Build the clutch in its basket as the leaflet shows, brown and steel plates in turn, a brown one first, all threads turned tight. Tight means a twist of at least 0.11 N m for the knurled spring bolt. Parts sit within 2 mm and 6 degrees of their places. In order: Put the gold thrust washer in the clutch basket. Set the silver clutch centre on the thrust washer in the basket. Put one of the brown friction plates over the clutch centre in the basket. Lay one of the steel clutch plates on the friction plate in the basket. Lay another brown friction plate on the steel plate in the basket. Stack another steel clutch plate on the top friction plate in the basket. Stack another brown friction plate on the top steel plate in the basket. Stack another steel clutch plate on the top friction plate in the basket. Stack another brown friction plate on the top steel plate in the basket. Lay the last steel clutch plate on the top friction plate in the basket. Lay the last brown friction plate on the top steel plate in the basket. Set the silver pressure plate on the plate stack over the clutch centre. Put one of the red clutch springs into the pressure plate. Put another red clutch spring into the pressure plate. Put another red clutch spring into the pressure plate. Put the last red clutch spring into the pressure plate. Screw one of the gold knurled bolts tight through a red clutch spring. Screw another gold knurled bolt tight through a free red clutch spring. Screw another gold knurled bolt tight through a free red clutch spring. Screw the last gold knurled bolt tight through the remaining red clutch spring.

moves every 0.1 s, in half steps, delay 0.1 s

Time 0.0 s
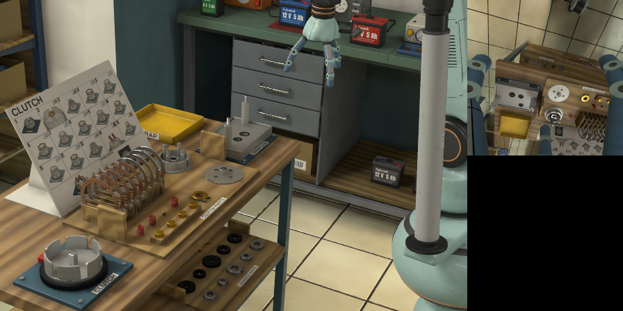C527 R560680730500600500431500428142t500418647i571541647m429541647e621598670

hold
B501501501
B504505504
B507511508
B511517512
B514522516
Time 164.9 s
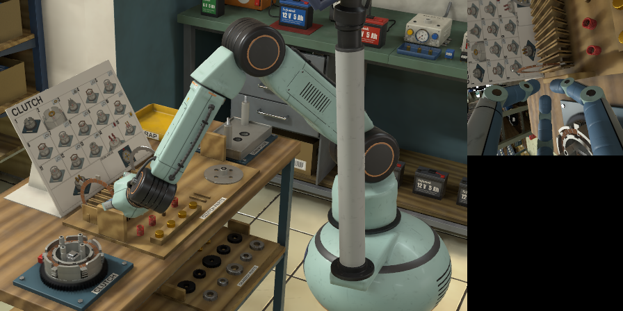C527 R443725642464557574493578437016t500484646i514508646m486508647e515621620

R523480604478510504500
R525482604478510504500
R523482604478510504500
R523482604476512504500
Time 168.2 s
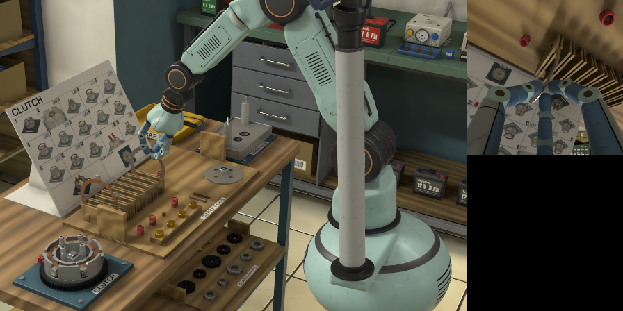C527 R454727701466592518453500412008t500488646i511506647m491506647e532610660

Rt500504500i496497500m505497500
Rt500501500i496497500
Rt500501499i498499499m501499499
Rt500505497i495497496m505496496
Rt500509496i491495494m508494494
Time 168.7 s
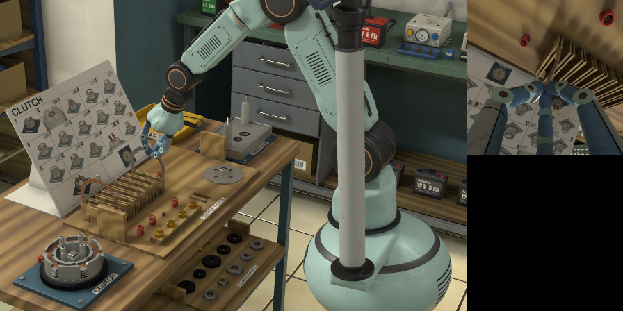C527 R454727701466592518453500412003t500489647i508505647m493504647e532610660

Rt500509496i490494494m510493493
Ri490494494
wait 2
R500482500
R500464500
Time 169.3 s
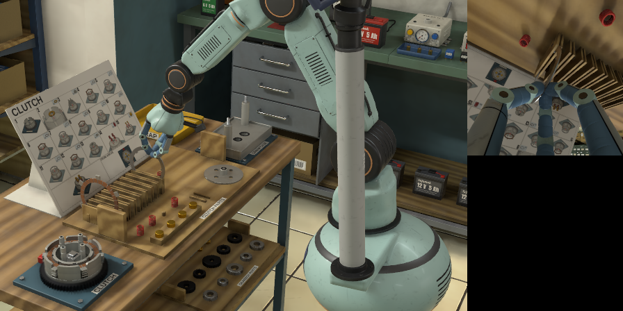C527 R454727701466592518453500412000t500490646i506504646m494504646e533610660

R502446496502498498500
R503436488506498498500
R508438466514494499500
R514444441524490496500
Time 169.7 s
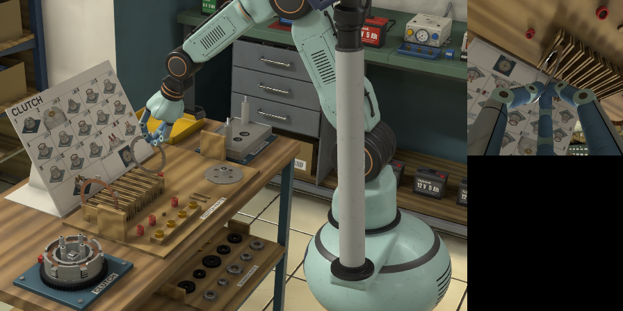C527 R455715700466592521454503411000t500490646i506504646m494504646e540605654

R513452421530488496500
R506456408534486496500
R495468397532488496500
R485478393530488496500
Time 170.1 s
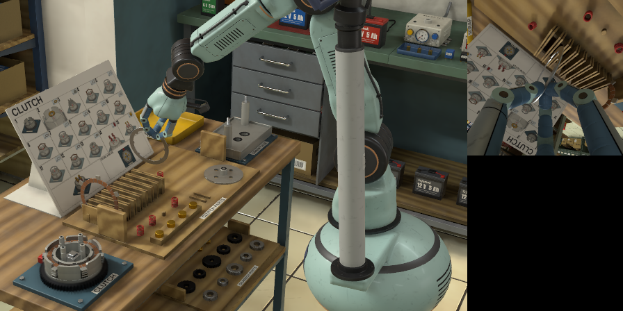C527 R457705682466586538464525410000t500490646i506504646m494504646e548600644

R479490394528488498500
R475496390528488498500
R473502392526490498500
R471506392524490498500
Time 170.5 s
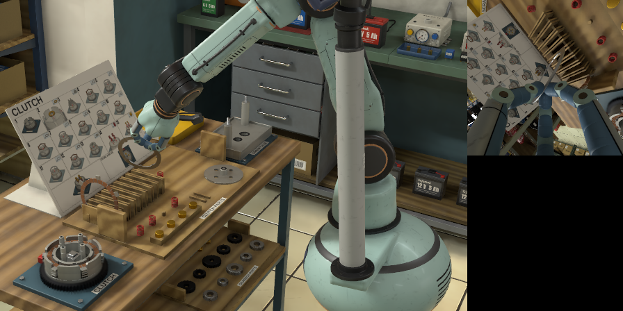C527 R452703659464577553472545415000t500490646i506504646m494504646e542602637

R467512392526488496500
R467516396526488496500
R465522395528488498500m510494494
R465526397528488498500
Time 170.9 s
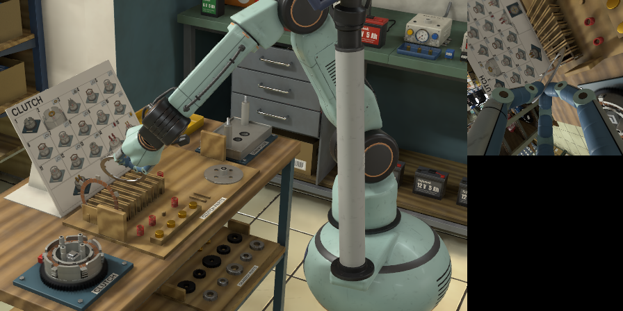C527 R445705635461566564481562424000t500490646i506504646m494504646e529610623

R463530401530488496500
R460534405532486496500
R462538413534484496500
R463540423534484496500
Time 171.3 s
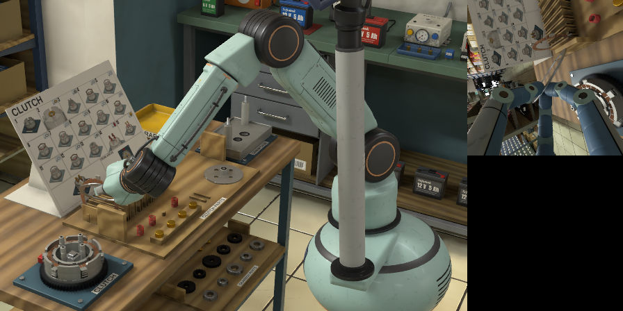C527 R437711615456551574489579439000t500490646i506504646m494504646e517624606

R468542438534486498500
R473544452534486498500
R476546464536484496500
R482544475534484496500
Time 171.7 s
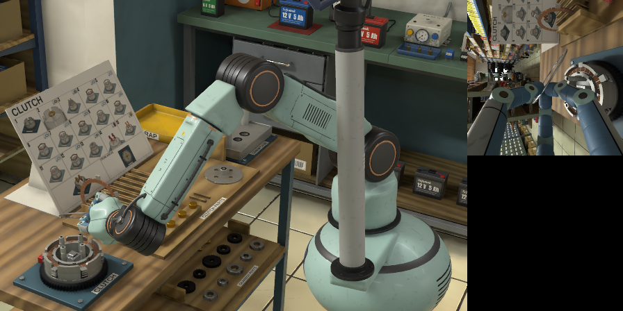C527 R430720602449532580497592461000t500490646i506504646m494504646e509642593

R485544481534484496500
R489542487534484496500
R492538493530486498500
R496528498522490499500
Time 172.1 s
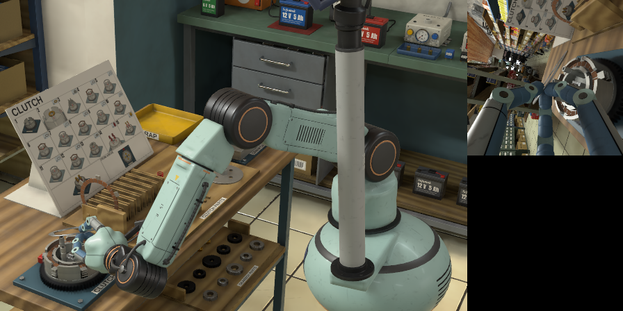C527 R427729598441514579504599486000t500490646i506504646m494504646e505655587

R498516500514494499500
hold
hold
hold
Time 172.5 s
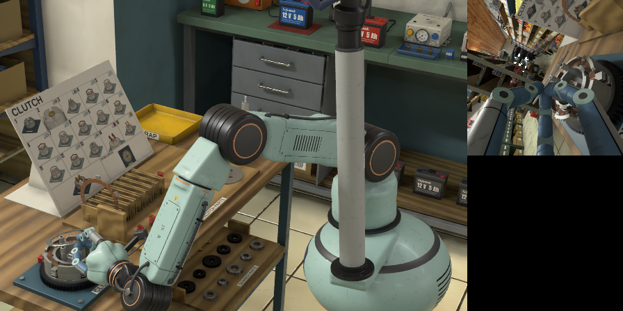C527 R426732598438507578505600494000t500490646i506504646m494504646e504658587

R502514504502496502500
R502526506506494506500
R502532504
R500532500
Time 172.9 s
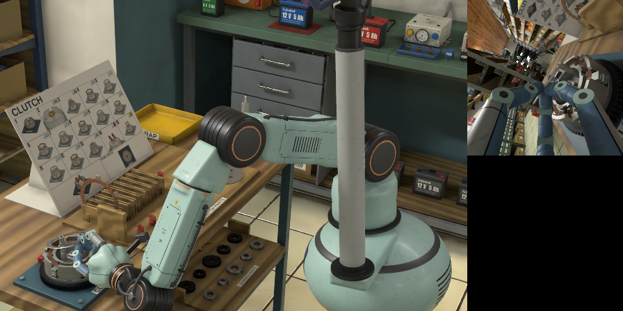C527 R426735599436504576502600497000t500490646i506504646m494504646e503662586

R502524498
R502512498
hold
hold
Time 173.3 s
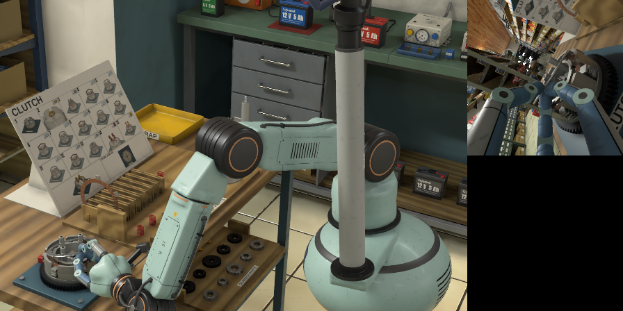C527 R427739599436504577502600497000t500490647i506503646m494504646e502665585

hold
R500502498
R502502496t500507497i493497496m507496496
Rt500502499i497499499m502498499
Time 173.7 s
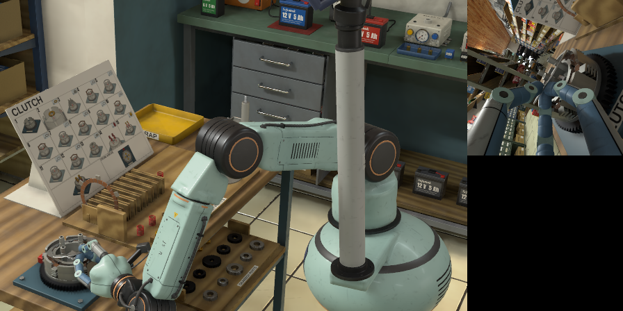C527 R427739599436504577502600497000t500489647i506503646m494503646e502665585

Rt500499500i501501500m499501500
Rt500497500i503502500m497502500
Rt500496500i504503500m496502500
Rt500497499m497502500
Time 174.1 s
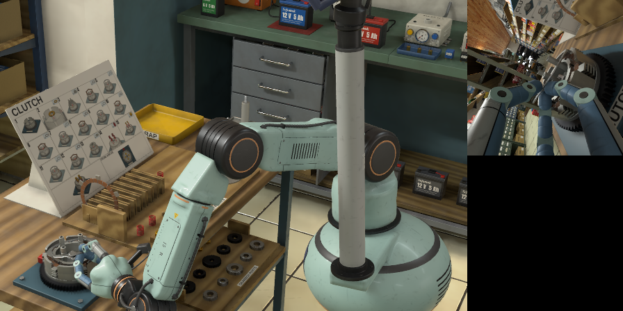C527 R427739598436504576502600497006t500486647i508504645m492505646e502665585

Rt500499499i503502500
hold
Ri502502500
Ri502502501
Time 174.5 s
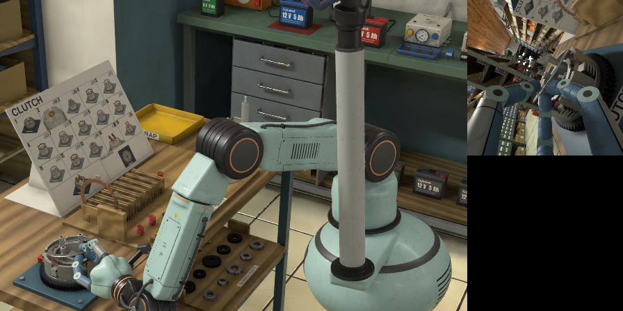C527 R427739598436504576502600497009t500485646i510505645m490506646e502665585

Ri502502501
hold
R500502500t500499500i504504501m497502500
R509500491i505505502m496502500
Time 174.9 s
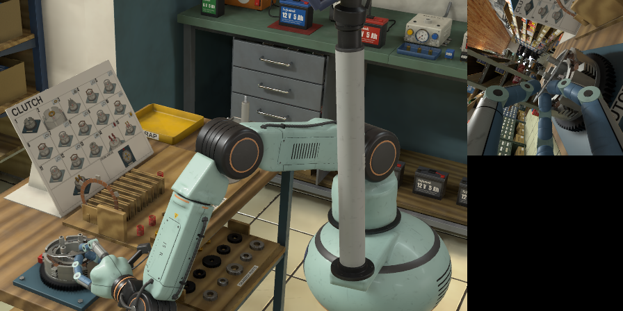C527 R427739598436504577502600497010t500485646i511505645m490506646e502665585

R515500479i506505502
R520498473i504504502
R520498475i500500501
R513498485i498499500
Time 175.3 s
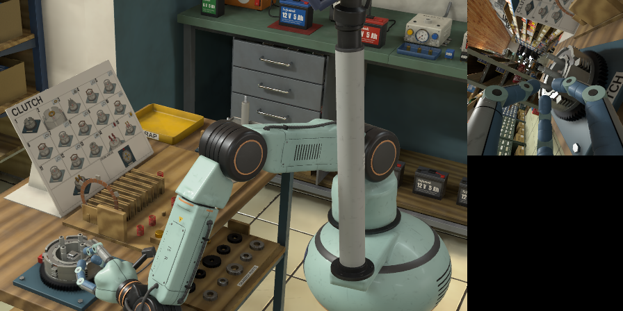C527 R431739593436504576502600497018t500484646i517510647m486508646e505665582

hold
hold
hold
R497494508492504499500
R497486518482510499500
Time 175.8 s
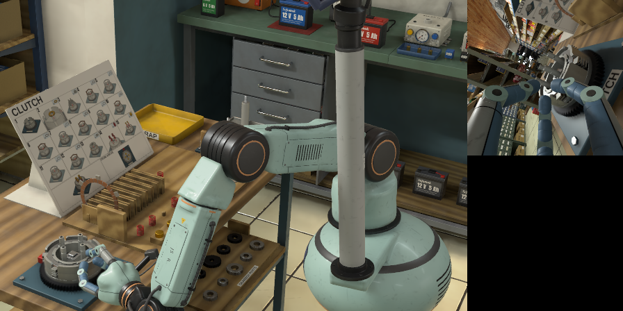C527 R432739593436504577502600496017t500484646i515509647m486508646e505663582

R496478530474514496500
R493476538470518496500
R493472544468518496500
R492472552468518496500
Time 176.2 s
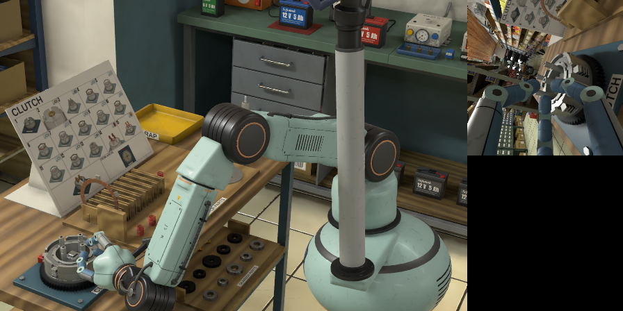C527 R431735600445521581502597477017t500484646i514509647m486508646e505652588

R494470562468518496500
R491468568468520496500
R491468574468520496500
R491468576468518496500
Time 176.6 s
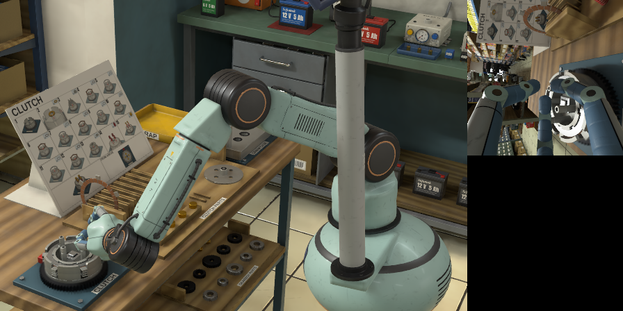C527 R429729613458542580500589454017t500484646i514509647m486508646e506639601

R491468578468518496500
R491470580468518498500
R491472578468520496500
R491474572468518496500
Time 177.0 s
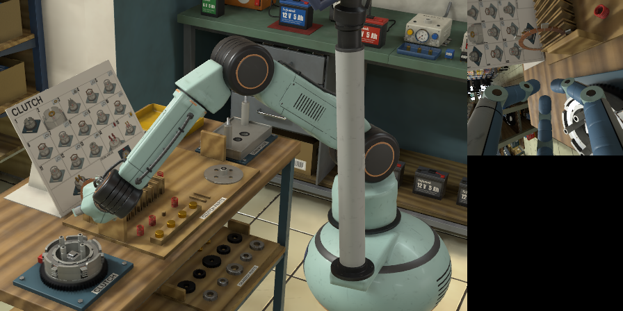C527 R428723630469561573494575435017t500484646i514509647m486508646e508629616

R491476570468518496500
R494478566468518496500
R494482560468518496500
R492486554468518496500
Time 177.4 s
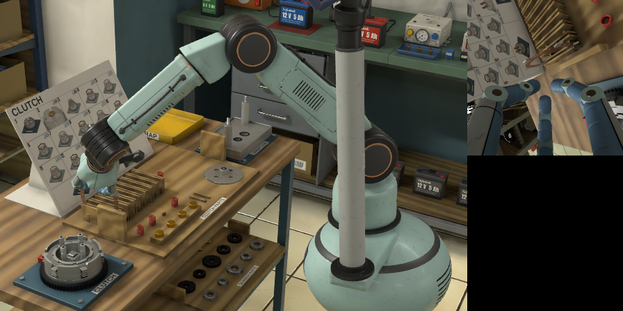C527 R426718644481578560486558420017t500484646i514509647m486508646e511624627

R495490548466518496500
R495490540468518498500
R496492534468518498500
R496496528468518496500
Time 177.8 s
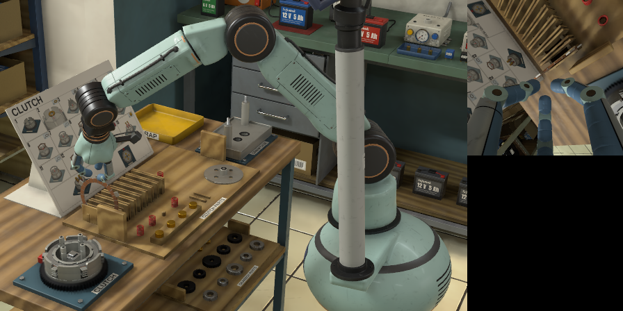C527 R425716653490590542475538411017t500484646i514509647m486508646e511623636

R496498524468518496500
R499500518468518496500
R499502514468518496500
R499504510468518496500
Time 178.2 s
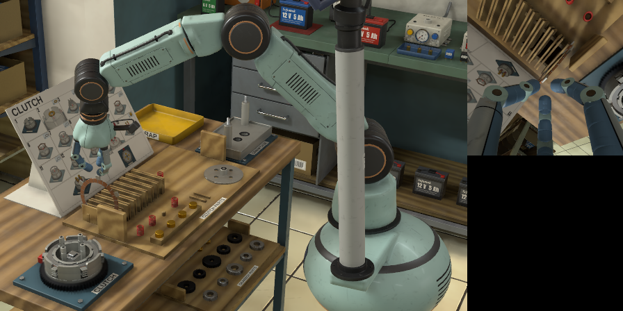C527 R425716657497598520463518409017t500484646i514509647m486508646e509625643

R499504508472516498500
R500504506476512498500
R500502502486508499500
hold
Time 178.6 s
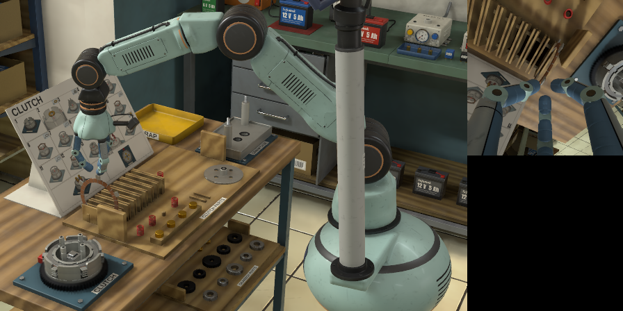C527 R425717658500600501453501412017t500484646i514509647m486508646e508628648

hold
hold
hold
R500510502498500500500
R498522502
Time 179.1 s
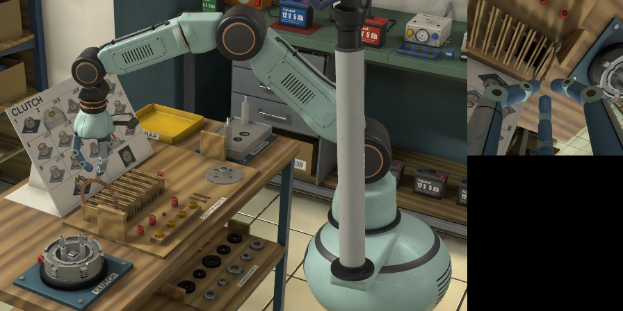C527 R425717658500600500453500412017t500484646i514509647m486508646e507628648

R498532500
R498534500500498500500
R500528500
R500522500500500500500
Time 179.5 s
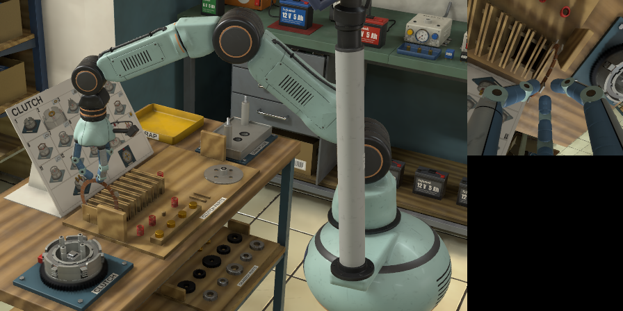C527 R425724658500600500453500412017t500484646i514509647m486508646e505630649

R500512500
hold
hold
R500500500t500504500i495497499m504498500
hold
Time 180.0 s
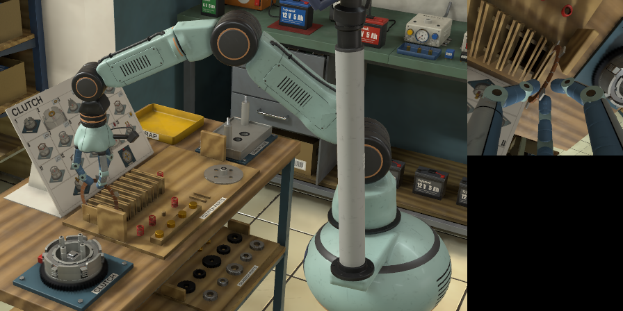C527 R425726658500600500453500412016t500484646i514509647m486508646e505631649

Rt500504500i495497500
Rt500504500i496497500m504498500
Rt500504500i496497500m504498500
Rt500499500i495497500
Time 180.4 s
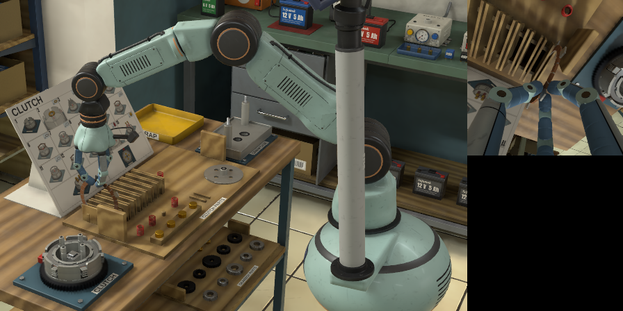C527 R425726658500600500453500412006t500489647i509506647m491506647e505631649

Ri495497500m499500500
Rt500505498i496497497m503497498
Rt500509496i493495494m508495495
Rt500511495i491494492m511494493
